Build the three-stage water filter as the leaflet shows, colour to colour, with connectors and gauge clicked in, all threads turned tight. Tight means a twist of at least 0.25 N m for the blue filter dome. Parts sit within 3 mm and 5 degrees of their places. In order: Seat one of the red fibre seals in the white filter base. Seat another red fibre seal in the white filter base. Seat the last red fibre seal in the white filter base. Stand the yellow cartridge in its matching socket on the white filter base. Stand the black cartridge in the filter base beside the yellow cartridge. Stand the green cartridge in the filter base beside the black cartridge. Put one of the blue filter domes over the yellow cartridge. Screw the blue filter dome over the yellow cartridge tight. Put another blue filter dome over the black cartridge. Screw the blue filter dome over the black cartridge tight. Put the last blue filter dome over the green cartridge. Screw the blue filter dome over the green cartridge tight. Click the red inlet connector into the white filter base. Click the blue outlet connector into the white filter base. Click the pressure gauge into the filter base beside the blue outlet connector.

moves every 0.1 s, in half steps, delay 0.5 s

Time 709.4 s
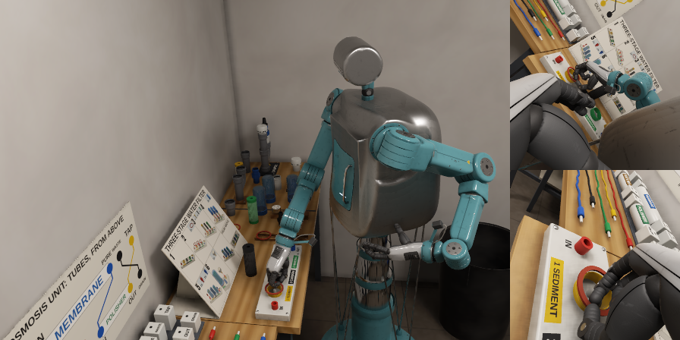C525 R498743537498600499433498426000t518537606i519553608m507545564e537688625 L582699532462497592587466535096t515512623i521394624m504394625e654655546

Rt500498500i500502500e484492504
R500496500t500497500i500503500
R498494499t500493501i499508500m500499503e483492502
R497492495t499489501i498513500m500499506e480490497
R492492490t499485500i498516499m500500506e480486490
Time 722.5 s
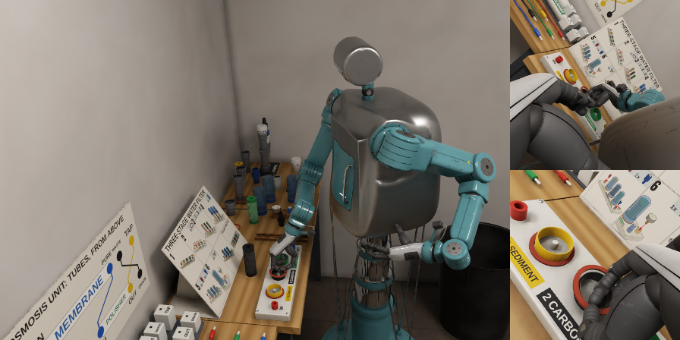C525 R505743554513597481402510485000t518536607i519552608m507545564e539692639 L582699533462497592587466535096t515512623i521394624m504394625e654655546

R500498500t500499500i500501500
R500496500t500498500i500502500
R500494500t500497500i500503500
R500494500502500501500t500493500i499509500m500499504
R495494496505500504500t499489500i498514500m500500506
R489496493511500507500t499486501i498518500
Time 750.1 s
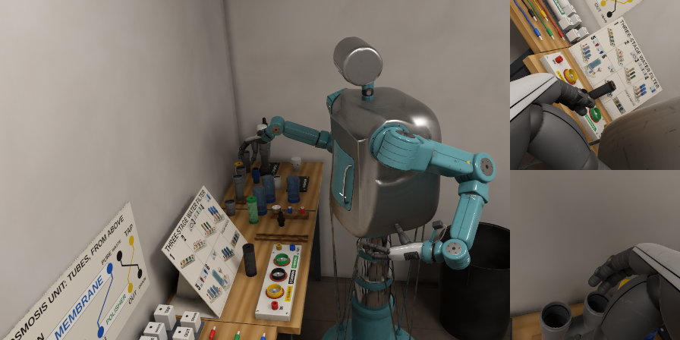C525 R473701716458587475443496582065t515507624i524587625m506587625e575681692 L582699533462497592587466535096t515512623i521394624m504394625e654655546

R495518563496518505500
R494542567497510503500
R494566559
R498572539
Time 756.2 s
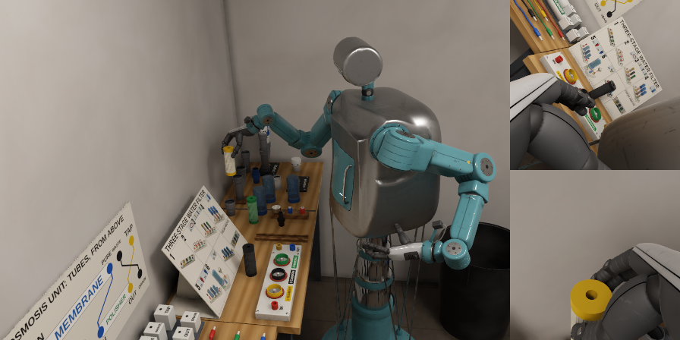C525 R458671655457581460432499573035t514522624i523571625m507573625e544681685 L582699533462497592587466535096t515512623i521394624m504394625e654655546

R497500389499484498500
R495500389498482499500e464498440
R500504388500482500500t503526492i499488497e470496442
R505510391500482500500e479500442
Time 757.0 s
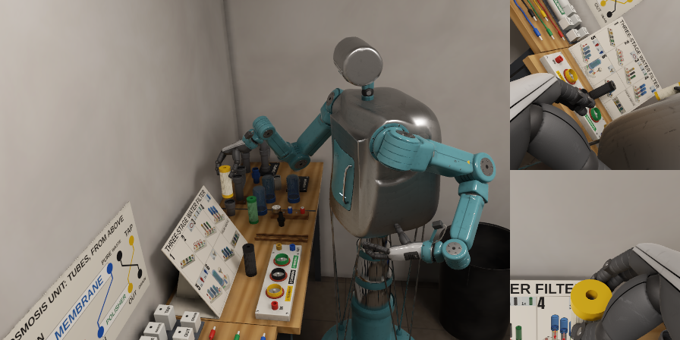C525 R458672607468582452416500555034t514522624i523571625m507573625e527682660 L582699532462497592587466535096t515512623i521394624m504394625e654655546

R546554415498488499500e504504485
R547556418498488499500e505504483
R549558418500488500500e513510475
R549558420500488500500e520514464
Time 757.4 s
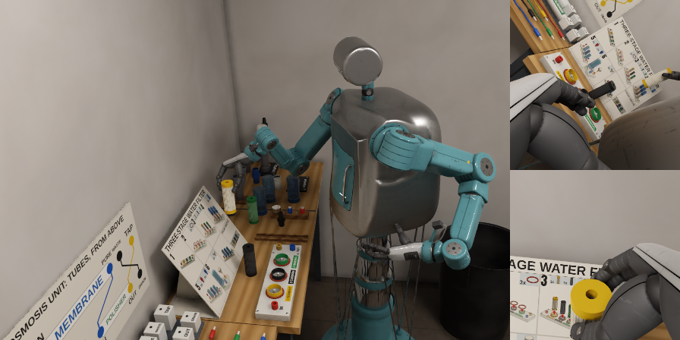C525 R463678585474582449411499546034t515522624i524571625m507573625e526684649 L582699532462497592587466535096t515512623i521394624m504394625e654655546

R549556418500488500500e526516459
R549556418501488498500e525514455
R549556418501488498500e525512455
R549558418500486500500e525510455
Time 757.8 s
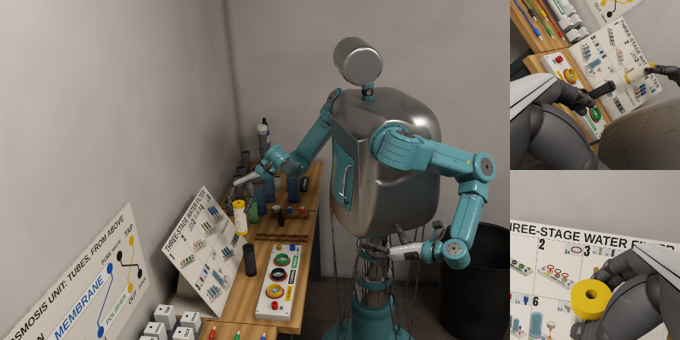C525 R473690567478582447407499538034t515522624i524571625m507573625e527685645 L582699533462497592587466535096t515512623i521394624m504394625e654655546

R546554421500486500500e520504458
R543550425500488500500e497492464
R535544441498490499500e480482474
R520538466e477482487
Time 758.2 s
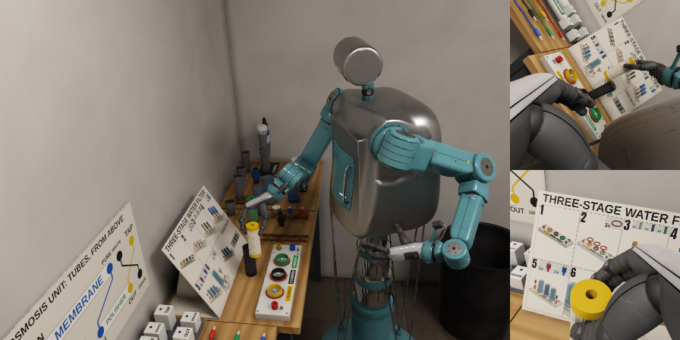C525 R483702550483582446404500530034t515522624i524571625m507573625e533688635 L582699533462497592587466535096t515512623i521394624m504394625e654655546

R508526486e485488496
R503514497e492496498
hold
hold
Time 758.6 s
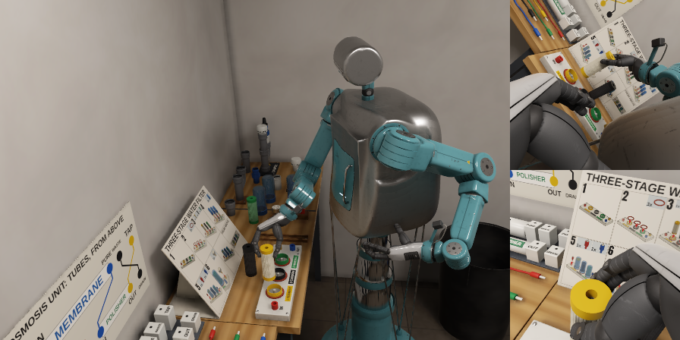C525 R493713534488582445402499521034t515522624i524571625m507572625e533687627 L582699532462497592587466535096t515512623i521394624m504394625e654655546

R499498502
R502502501502500501500
R504506501e495494496
R504510499502502501500e488492497
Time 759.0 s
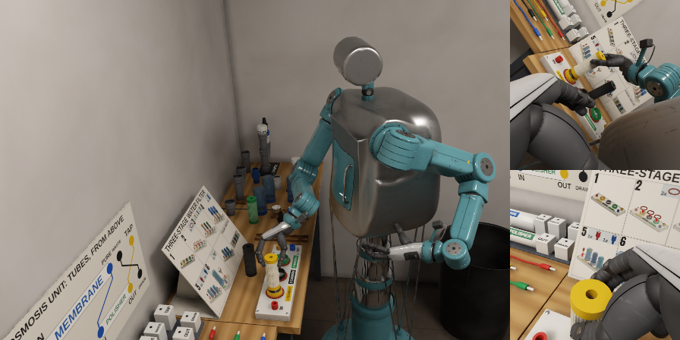C525 R494717532488582444402500520034t515522624i524571625m507573625e531685626 L582699532462497592587466535096t515512623i521394624m504394625e654655546

R500510500e488492499
R500510500502500501500t503526492m499486495e489494501
R499510502e489492501
R499512502e489492501
R500510500e489492501
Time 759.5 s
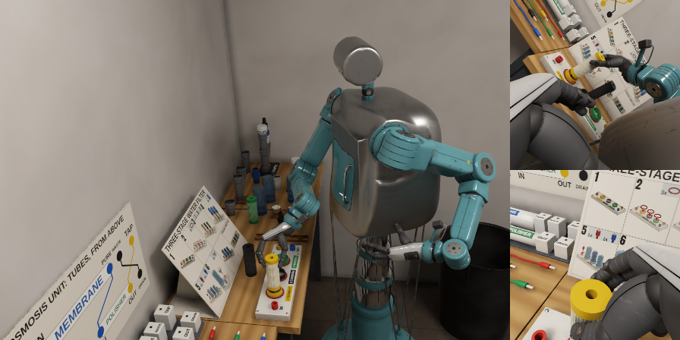C525 R495718532488583445402499521034t515522624i524571625m507573625e530684626 L582699532462497592587466535096t515512623i521394624m504394625e654655546

R500510500e489492501
R500510500e489492501
R500510500e490492499
R500510500e490492499
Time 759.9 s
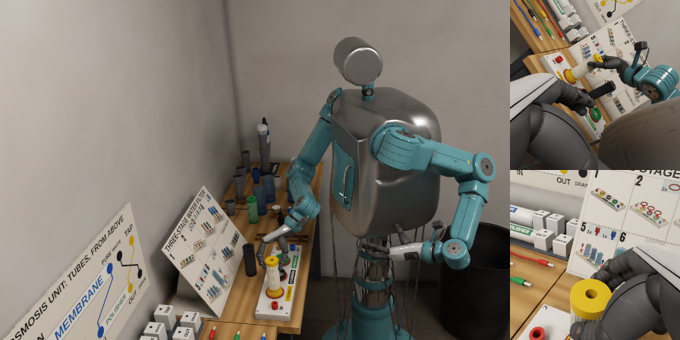C525 R494720532487583446402499521034t516522624i524571625m506572625e528683626 L582699532462497592587466535096t515512623i521394624m504394625e654655546

R500508500e494494500
hold
hold
hold
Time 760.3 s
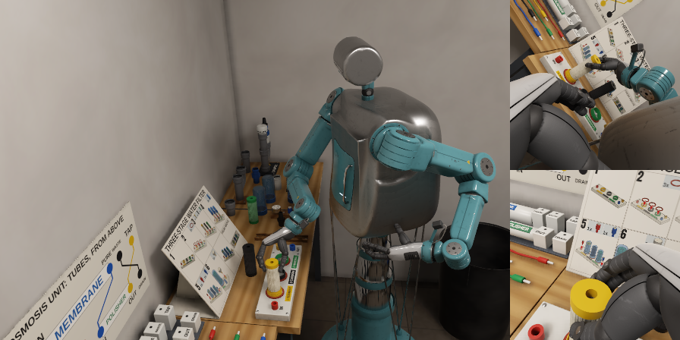C525 R494722532487583446402499521034t516522624i524571625m506572625e526681626 L582699532462497592587466535096t515512623i521394624m504394625e654655546

Rt500513497i499494499m500493498
R500500500t499500500i500499500m500499500
R500498500t500499500i500501500m500501500
Rt500499500i500502500m500502500
R500498500t500499500i500503500m500503500
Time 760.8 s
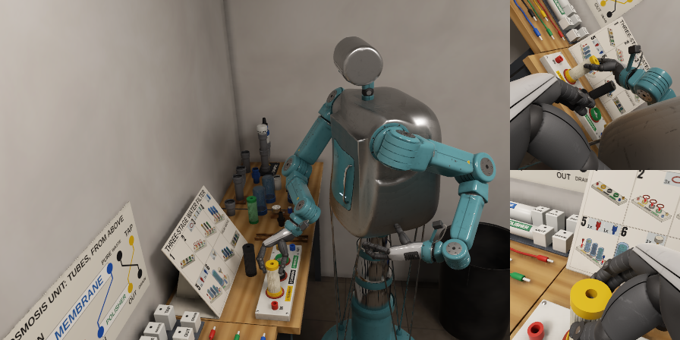C525 R494723532487583446402499521034t516522624i524571625m506572625e525681626 L582699533462497592587466535096t515512623i521394624m504394625e654655546

R500494500t500498500i500503500m500503500
R502478507t500492500i500508500m500508500
R503460513t500488500i500512500m500512500
R502446523t499490500m500509500
R497442532e475486530
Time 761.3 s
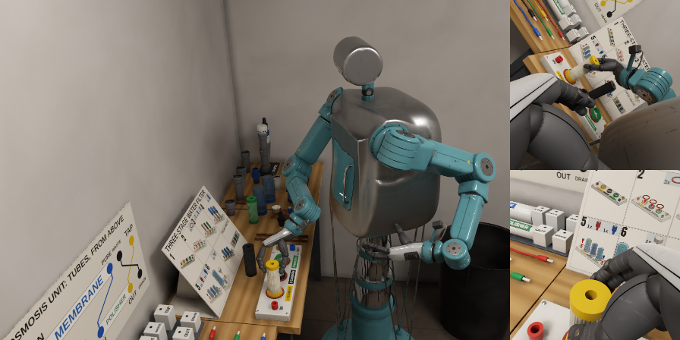C525 R494723532487583446402499521039t516519624i524573625m506574625e525681626 L582699532462497592587466535096t515512623i521394624m504394625e654655546

R485458546498496499500
R470482562498492499500
R459502580498490499500
R453510589498488499500e484480603
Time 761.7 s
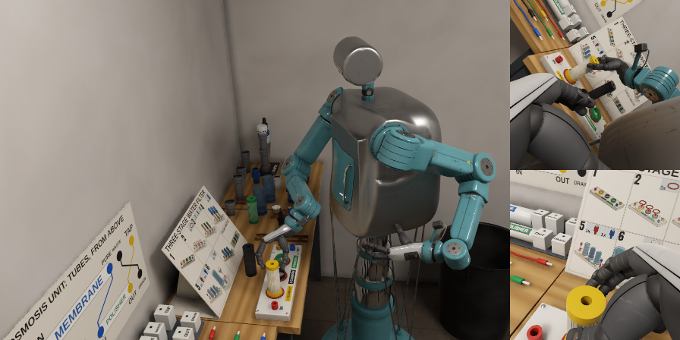C525 R495717534488583446402499521057t516511625i524582626m506584625e523680629 L582699532462497592587466535096t515512623i521394624m504394625e654655546

R450516592498488499500e488474605
R452520591498488499500e497472601
R453524589498490499500e506472593
R456524583498490499500e509472581
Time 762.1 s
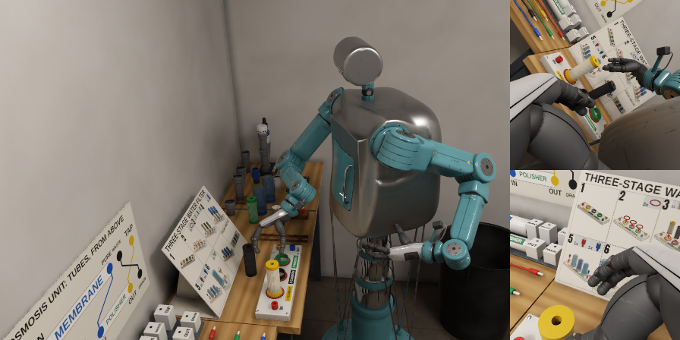C525 R491710545490583445402499517064t515507625i524586625m506586625e518677643 L582699532462497592587466535096t515512623i521394624m504394625e654655546

R466520565500492500500e509476558
R478514544500494500500e506484537
R488506522
hold
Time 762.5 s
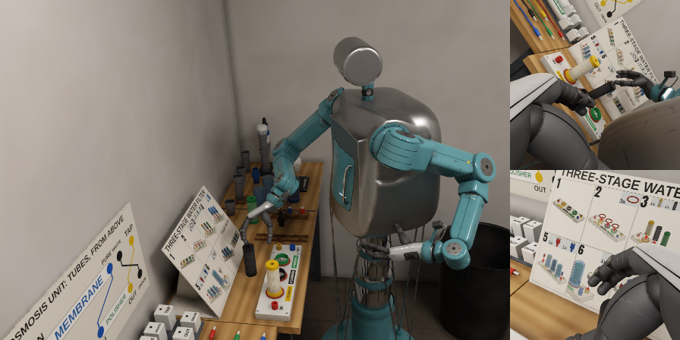C525 R481714565495582443400500509064t515507625i524586625m506586625e517672665 L582699532462497592587466535096t515512623i521394624m504394625e654655546

R500500500
hold
hold
hold
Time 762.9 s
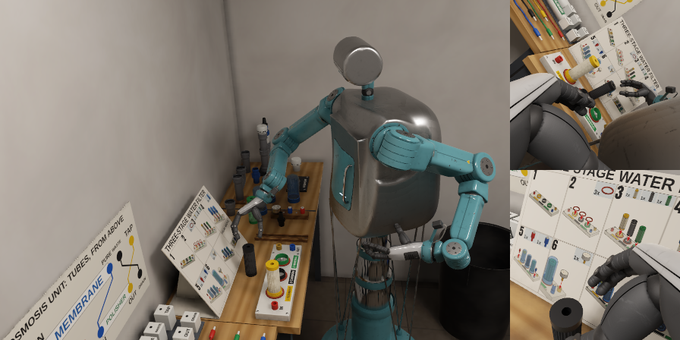C525 R474717577498582442400500503064t515507625i524586625m506586625e519668674 L582699533462497592587466535096t515512623i521394624m504394625e654655546

R501500498
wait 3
R501518488t500506500i500495500m500495500
R501536475
R499548466m500495500
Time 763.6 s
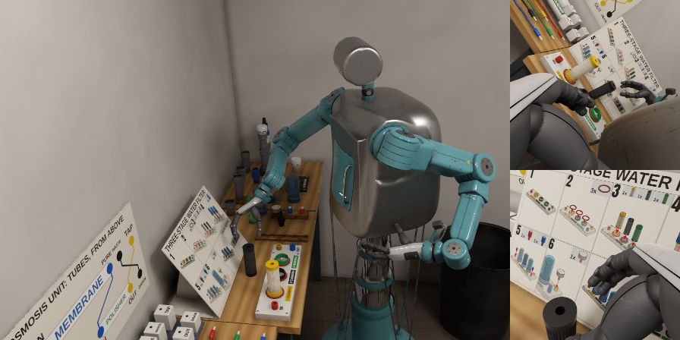C525 R474717577498582442400500503064t515507625i524586625m506586625e519668674 L582699533462497592587466535096t515512623i521394624m504394625e654655546

R497548464t500504500
R500540471t500511499i499495500m500495499
R499526481t500502500i500498500m500498500e500510477
R500514492t500498500i500499500m500501500
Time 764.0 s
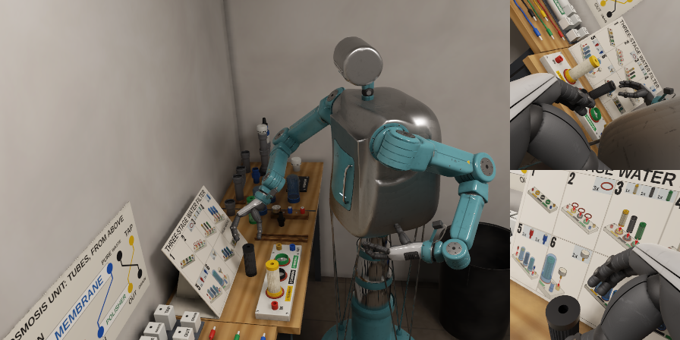C525 R475720575498582442400500503059t515509625i524584626m506584625e519669673 L582699533462497592587466535096t515512623i521394624m504394625e654655546

Ri500502500
Rm500502500
Ri500501500
hold
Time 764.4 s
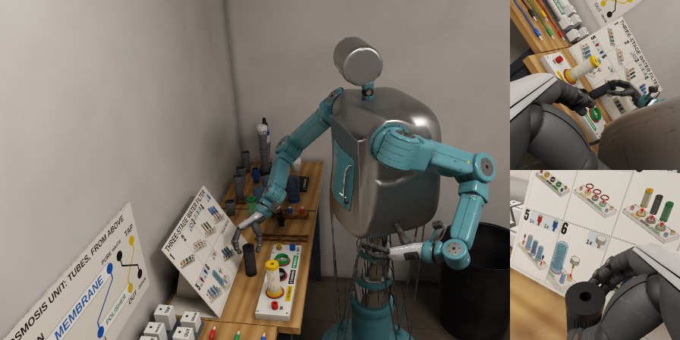C525 R474729569498582442400500503046t515518624i524579626m506579625e520675665 L582699532462497592587466535096t515512623i521394624m504394625e654655546

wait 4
Rt500506500i500494500m500495500
Rt500512500i500489500m500489500
Rt500512500i500488500m500488500
Rt500502500i500499500m500499500
Rt501510498i499496499m500497499
R500500500t502520495i499492498m500493497
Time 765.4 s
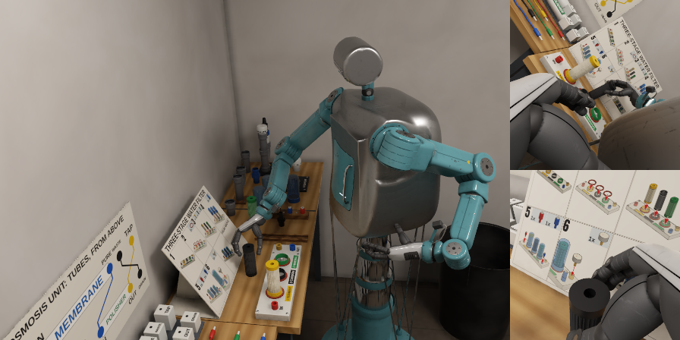C525 R474730568498582442400500503052t515513624i524580626m506581625e520675664 L582699532462497592587466535096t515512623i521394624m504394625e654655546

Rt502526493i499488497m499488496
Rt502524493i499488497
R500488500t502525493i498485497m499486496
R501466498
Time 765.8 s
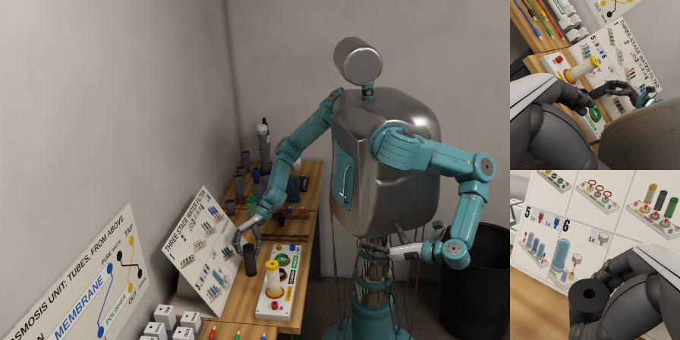C525 R474730568498582442400500503038t515520625i524573626m506574626e520675664 L582699533462497592587466535096t515512623i521394624m504394625e654655546

R508444492500498500500
R525432484500494500500e482478505
R540434474502492501500e482480499
R553440467502488499500e483486487
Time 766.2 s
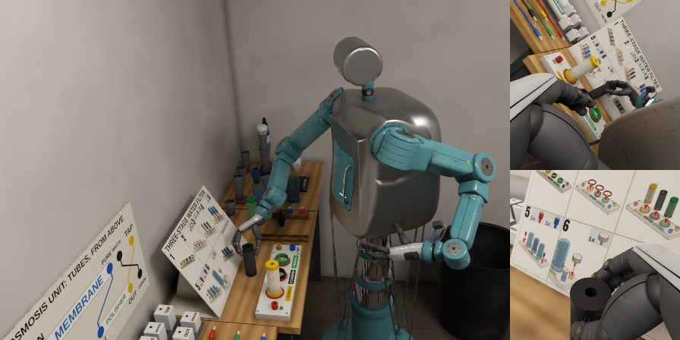C525 R474730568498582442400500503034t516523624i524572625m506573625e520675664 L582699532462497592587466535096t515512623i521394624m504394625e654655546

R561458461502486499500e489496478
R563482459502486501500e495506472
R561502461502486501500t501526492i499487496e500512469
R551512466502488499500
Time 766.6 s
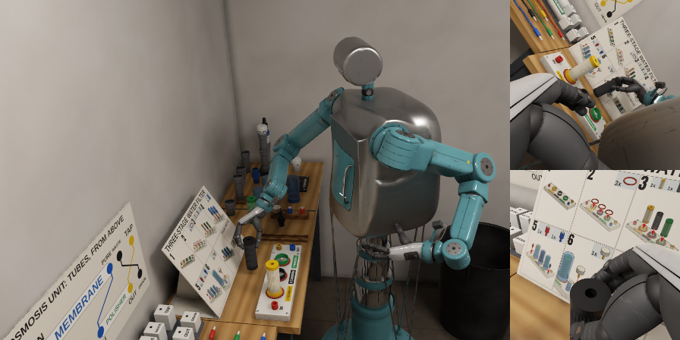C525 R477720566499582442400500502034t516522624i523571626m506572625e518672665 L582699533462497592587466535096t515512623i521394624m504394625e654655546

R537520477502490499500
R523526485
R512522493
hold
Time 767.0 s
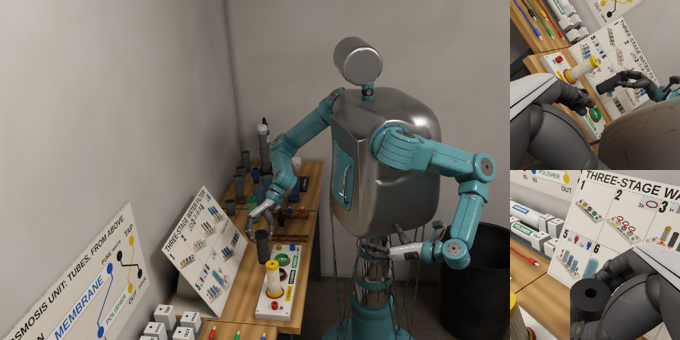C525 R491711558505583444400500492034t516522624i523571626m506572625e515672660 L582699532462497592587466535096t515512623i521394624m504394625e654655546

hold
hold
R501502498
R502506499501500502500
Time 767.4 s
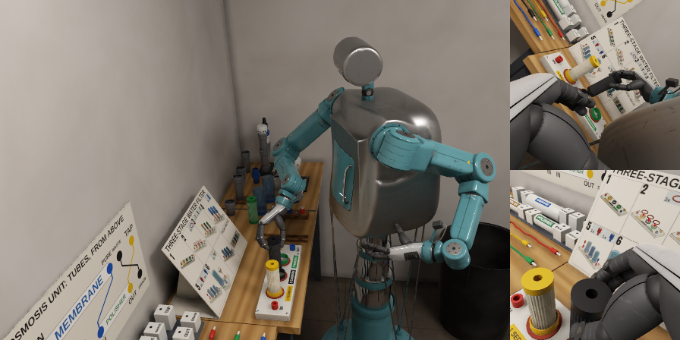C525 R497715554508583446401500486034t515522624i524571625m506572625e517674657 L582699532462497592587466535096t515512623i521394624m504394625e654655546

R505508497
R504510499
R502510499
R500510500
R500510500
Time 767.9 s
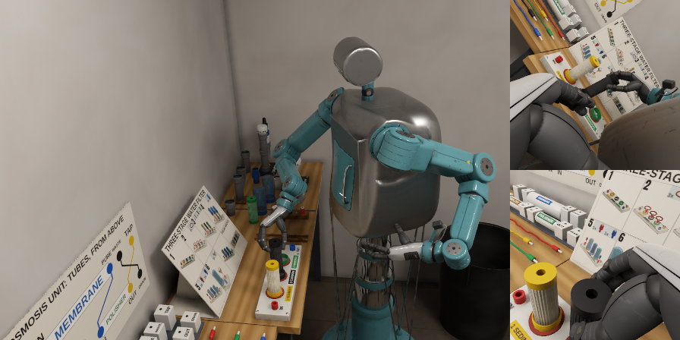C525 R498717553508583446401500486034t515522624i524571625m506572625e518675656 L582699533462497592587466535096t515512623i521394624m504394625e654655546

R500510500
R500510500
R499510502
R499510502
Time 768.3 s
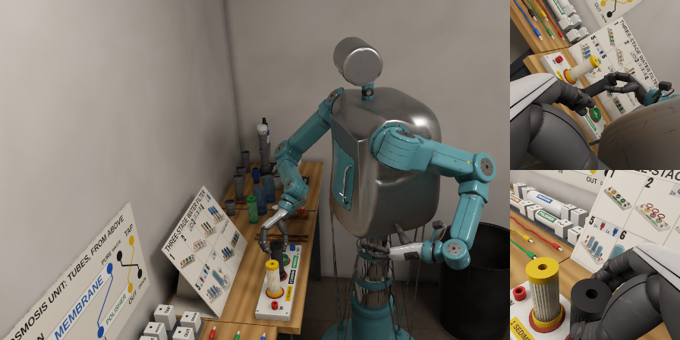C525 R499719553507584446401500486034t515522624i524571625m506572625e519676656 L582699533462497592587466535096t515512623i521394624m504394625e654655546

R500510500e499500498
R500512500e499500496
R500508500e501500496
hold
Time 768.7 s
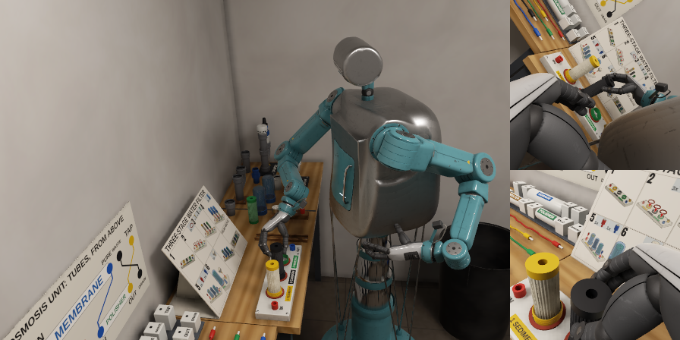C525 R499721553507584446401500486034t515522624i524571625m506572625e520677656 L582699532462497592587466535096t515512623i521394624m504394625e654655546

hold
Rt501525493i499488497m500488496
Rt500512497i499494499m500494498
R500502500t500499500i500501500m500500501
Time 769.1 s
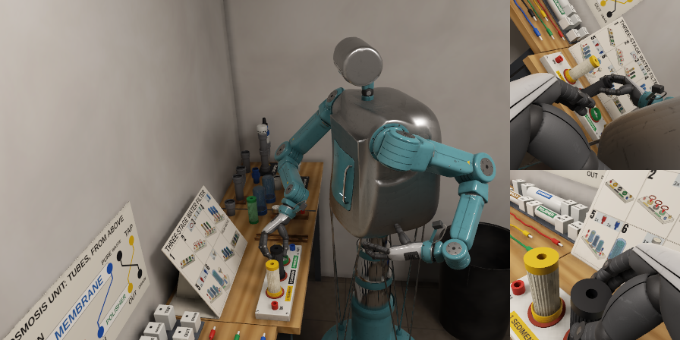C525 R499723553507584446401500486034t515522624i524571625m506572625e520677655 L582699532462497592587466535096t515512623i521394624m504394625e654655546

R500500500m500501500
Rt500499500i500502500m500502500
R500498500t500499500i500502500m500502500
R500494500t500497500i500503500m500503500
R498480506t500490500i500509500m500508500
R498462514t500491500i500508500
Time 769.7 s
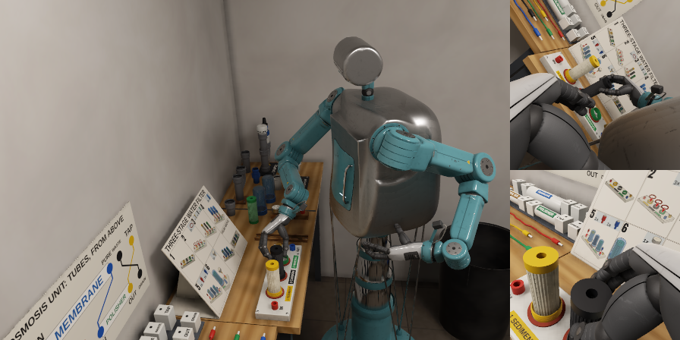C525 R499723553507584446401500486036t515521624i524571625m506573625e520677655 L582699533462497592587466535096t515512623i521394624m504394625e654655546

R497444518t500494500
R497438518e479474515
R504464509e486484506
R509496498e499500496
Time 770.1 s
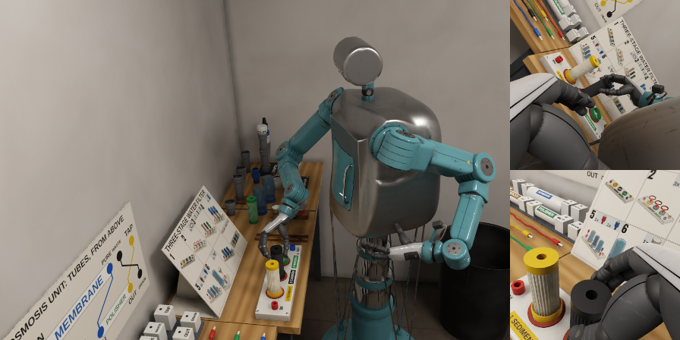C525 R499722553507584446401500486042t515519624i524575625m506576626e520677655 L582699532462497592587466535096t515512623i521394624m504394625e654655546

R508508494e504506493
Re503502497
hold
hold
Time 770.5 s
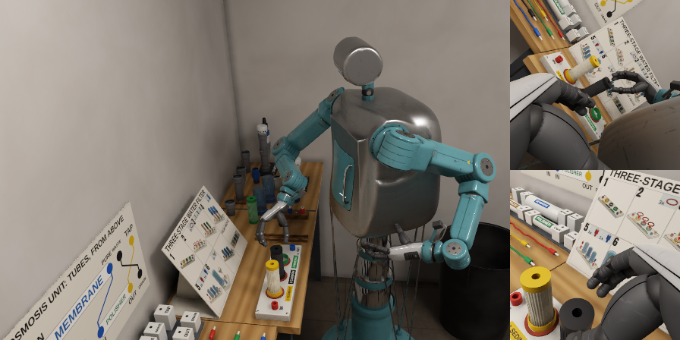C525 R499711556507584446401499486056t515511624i524582625m506582625e516673659 L582699533462497592587466535096t515512623i521394624m504394625e654655546

hold
Re523526498
Re549548497
Re562556494
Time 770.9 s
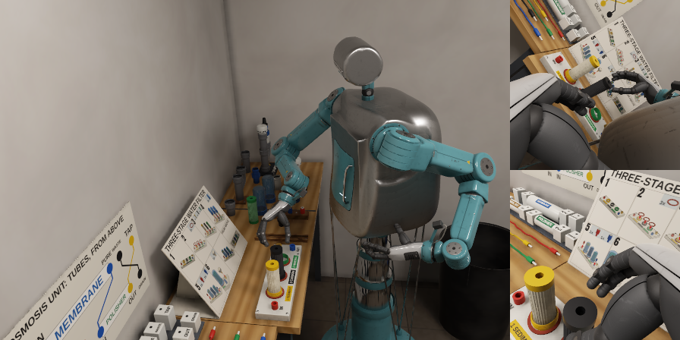C525 R500712556507584446401500486056t515511624i524582625m506582625e517673659 L582699533462497592587466535096t515512623i521394624m504394625e654655546

Re565554489
Re569552484
Re573548476
Re574544473
Re575540467
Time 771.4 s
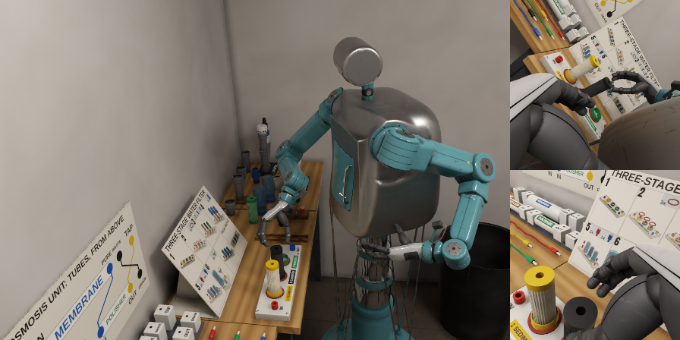C525 R500712556508584446401500486056t515511624i524582625m506582625e521678659 L582699532462497592587466535096t515512623i521394624m504394625e654655546

Re577534461
Re559522466
hold
hold
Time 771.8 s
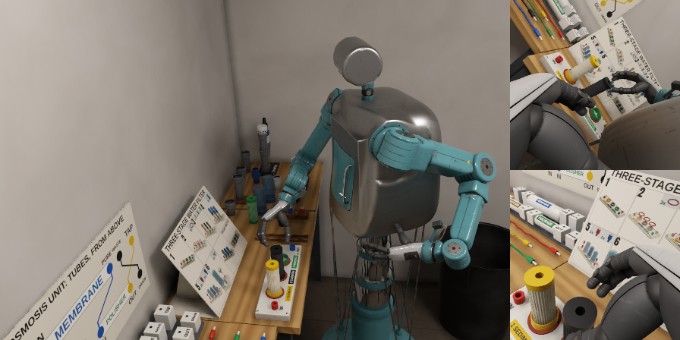C525 R500712556508584446401500486056t515511624i524582625m506582625e540691654 L582699532462497592587466535096t515512623i521394624m504394625e654655546

hold
hold
R498500524500504500500t500499500i500501500m501501500
R493498550500508500500t500496500i500504500m501504500
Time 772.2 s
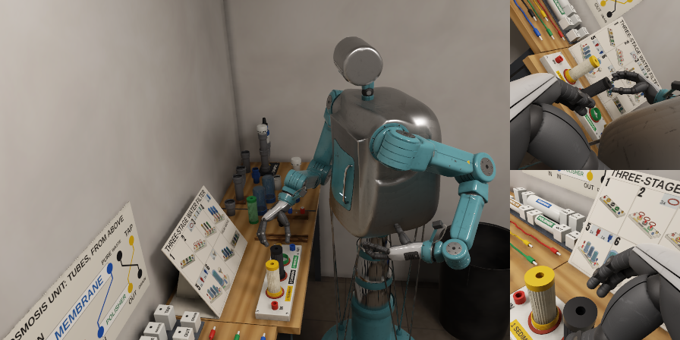C525 R500712556508584446401500486056t515511624i524582625m506583625e551696648 L582699532462497592587466535096t515512623i521394624m504394625e654655546

R487498577500512500500
R485498593500512500500m500503500
R483498601500512500500
R482496603500512500500i500501500
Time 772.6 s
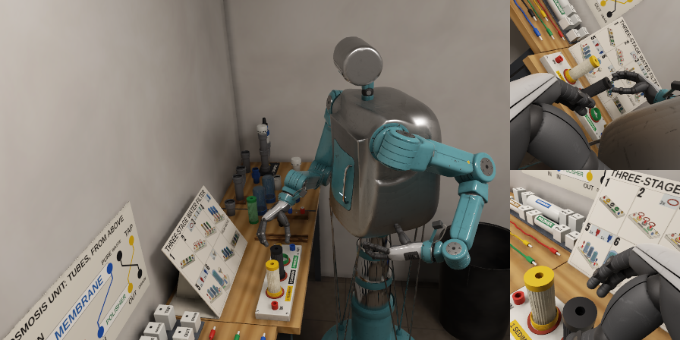C525 R499712556507584446401500486056t515511624i524582625m506583625e552696649 L582699532462497592587466535096t515512623i521394624m504394625e654655546

R484496603500514500500e520474584
R484498605500516500500
R482500605500516500500
R482500603500516500500
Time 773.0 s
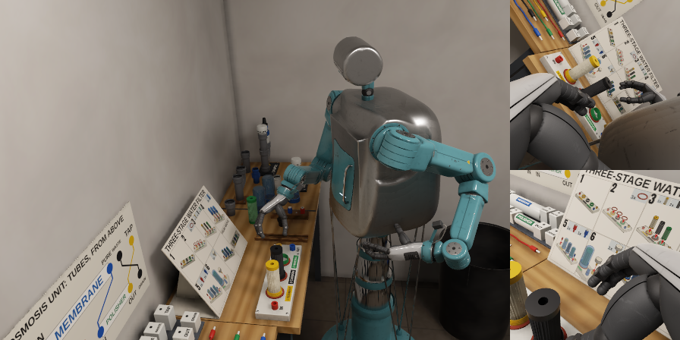C525 R497712573503584446400500494063t515508624i524586625m507586625e556695663 L582699532462497592587466535096t515512623i521394624m504394625e654655546

R482500603500516500500
R484500603500516500500
R484502603500516500500e527444568
R482506603500516500500e524440563
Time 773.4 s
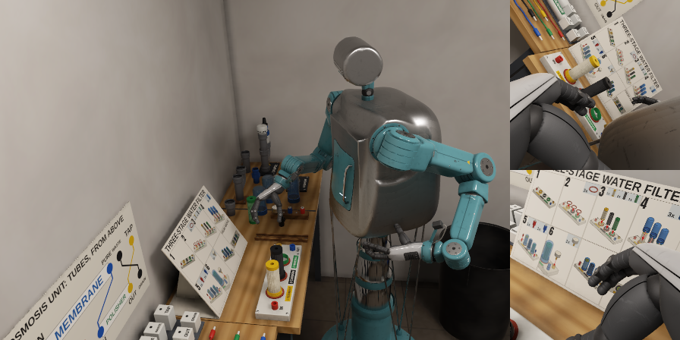C525 R493711595497584445400500505064t515507624i524586625m507586625e561688681 L582699532462497592587466535096t515512623i521394624m504394625e654655546

R482508603500516500500
R482510603500514500500
R484514603500514500500
R483516601500514500500
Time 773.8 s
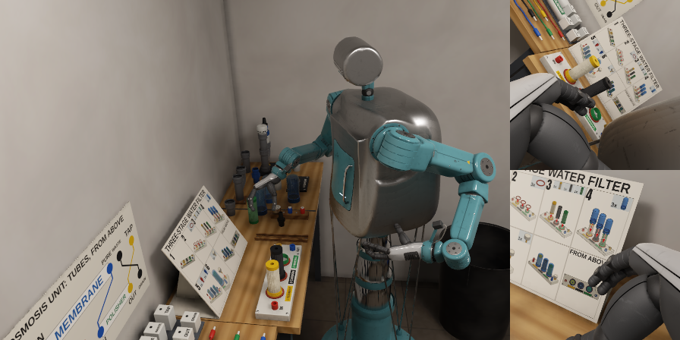C525 R489711617491583446401500516064t515507624i524586625m507586625e567678696 L582699532462497592587466535096t515512623i521394624m504394625e654655546

R483518599502514501500
R485518593502512501500
R489514572500510500500
R491510547500508500500
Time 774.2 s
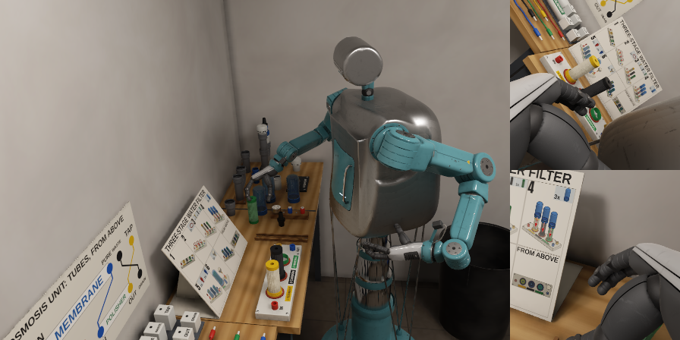C525 R485713639485583447404500527064t515507624i524586625m507586625e573665706 L582699532462497592587466535096t515512623i521394624m504394625e654655546

R496506524
R499502510
hold
hold
